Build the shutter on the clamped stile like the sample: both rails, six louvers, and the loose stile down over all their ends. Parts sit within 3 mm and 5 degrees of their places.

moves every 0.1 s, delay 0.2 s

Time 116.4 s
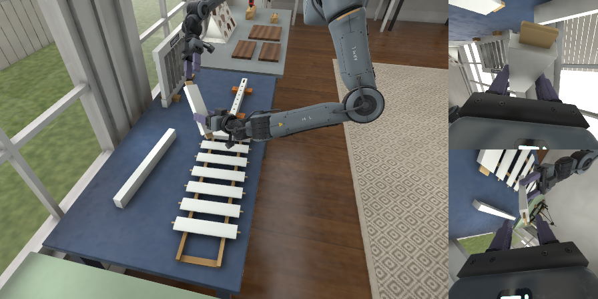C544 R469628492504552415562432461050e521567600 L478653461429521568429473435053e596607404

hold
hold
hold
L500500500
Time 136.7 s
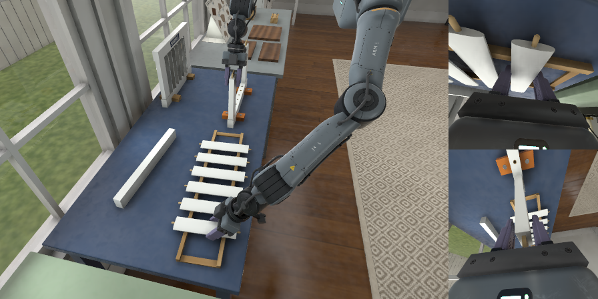C544 R509643496491593464597500476037e543543581 L491691357447584509484500401046e583594384

R500485500e501487502 L508474500
R500477500e501482504 L511461505502502501500
R500470500e502479506 L513457517504505503500
R501466500 L513463532506507504500
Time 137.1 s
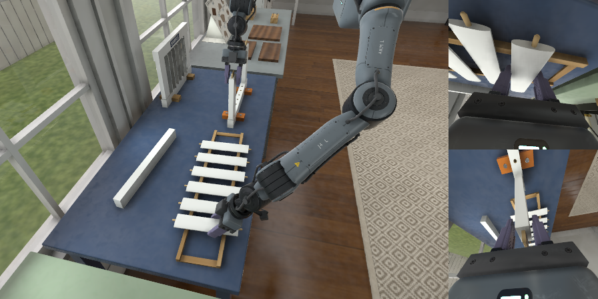C544 R509638496491593464597500476037e543538581 L493682357447584509484500401046e592588379

R500465501498499499533 L512469544509509505500
R499469501495497498500 L511476550510511506500
R499474502492495497500 L510479552510511506500
R500481502491494496500 L510480552510511506500e518501503
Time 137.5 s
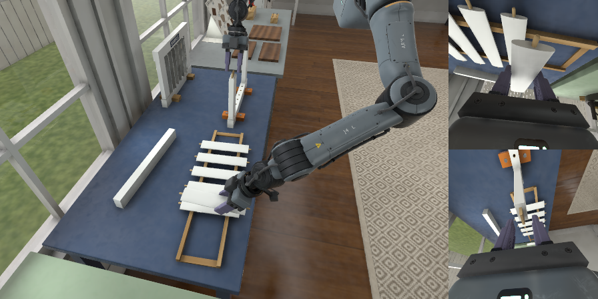C544 R509624496492592462597499477037e545531586 L499667372444579523472508404046e606585376

R499485502490494495500 L510479552511511506500
R499487501490494495500 L511479551511512506500
R499487503490494496500 L511479552510512506500
R500486503490494496500 L511479552510511506500
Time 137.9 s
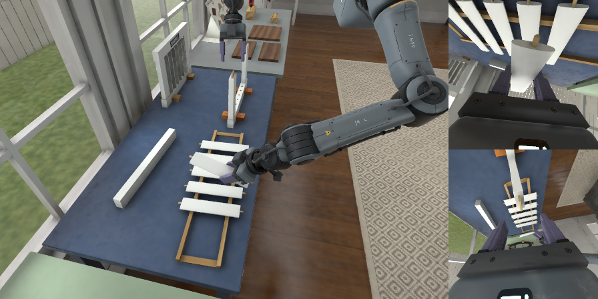C544 R508616497502586449599490487070e547531594 L503658394443569544456519412046e614586377

R500486503490494495500 L511479551510511506500
R499486502490494495500 L511478550510511507500
R499486502490494496500 L511478550510511506500
R500486503490494496500 L511478551510511506500
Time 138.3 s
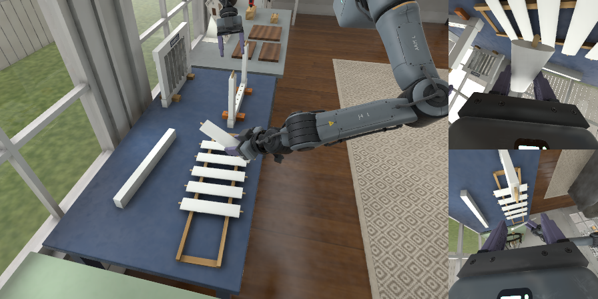C544 R508610498513577437598482498070e548534599 L508648417446556563440526425046e618590380

R499485503490493495500 L512478551510511506500
R499485503490493495500 L512479550510511506500
R500486503490494496500 L512478549510511506500
R500486504490494496500 L512478550510511506500
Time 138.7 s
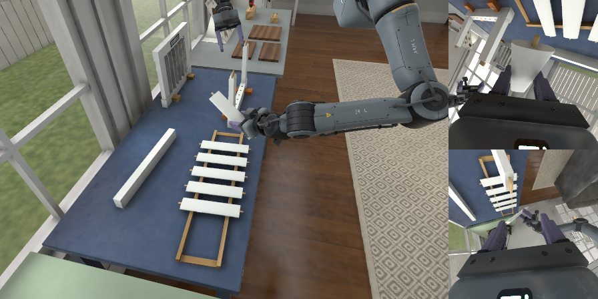C544 R508603499524566428597476511070e548536601 L513639439453541578426530440046e619594383

R499487503491495496500 L513478550510511506500
R499490502493496497500 L512478549510511506500
R500493502495497498500 L511480544509511505500
R500495501497498498500 L510483536508509504500
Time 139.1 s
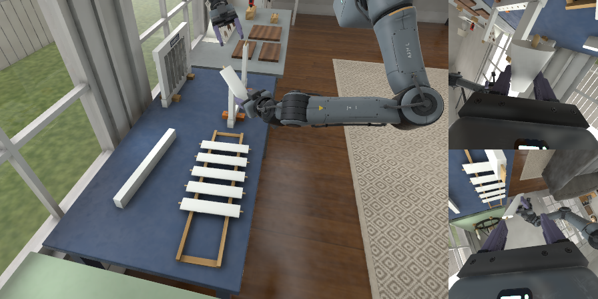C544 R508597501534553422594473522070e549539601 L519629462464525590415531458046e617599387

R500497500498499498500 L507488526505506503500
R500498500499499499500 L505493516503503502500
R500499501499499500500 L502496508502502502500
L501498504
